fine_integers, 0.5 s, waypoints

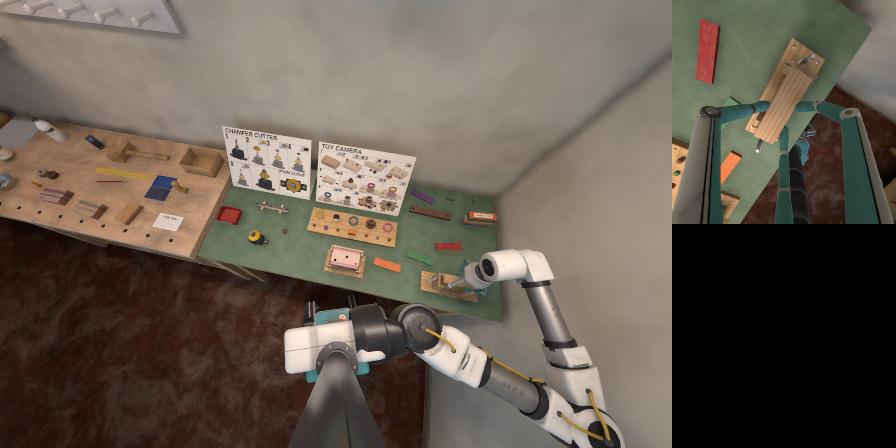R 142 -504 978, -1 -9 -100, -94 34 -3, 42, tips 0 -30 200, 22 13 199, -23 13 199. Base. Head -8 66. Camera 56 -18 1866, 41 -5 -91, -13 -99 -1
14153,-50367,97788,17660,-25230,1133,4177,0,-3038,19973,2196,1278,19898,-2262,1295,19939,0,0,0,-1341,11449

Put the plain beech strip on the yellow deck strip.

14383,-50395,96920,17673,-25245,1043,2680,0,-1945,19741,1911,644,19769,-2005,630,19822,1,-18,-3,-1349,11446
